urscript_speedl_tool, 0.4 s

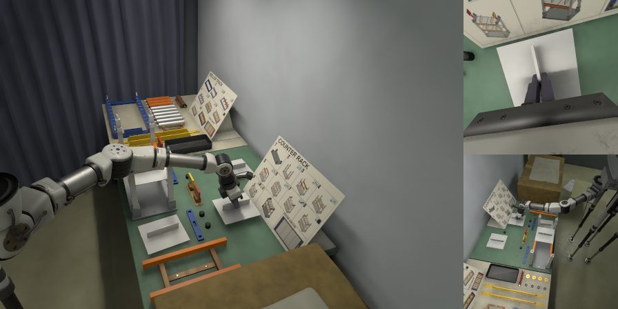R 70 856 943, 28 95 12, 40 -1 -91, 6. Base. Camera 908, 3 55 84, 100 -6 0

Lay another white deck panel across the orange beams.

speedl(in_tool([-0.013, -0.135, -0.199, 0.00, 0.00, 0.00]), a=5)
rq_move(255)
set_base([0.000, 0.000, 0.000])
